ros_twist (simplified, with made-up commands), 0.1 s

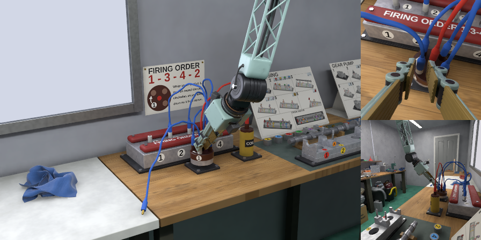R 584 -628 114, 7 -68 -73, -100 -9 -1, 24. Camera 1348 615 653, -46 -84 -29, -87 48 -3

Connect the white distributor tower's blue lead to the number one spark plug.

twist: {linear: {x: 0.015, y: 0.094, z: 0.081}, angular: {x: 0.00, y: 0.00, z: -0.09}}
gripper: {position: 0.024}
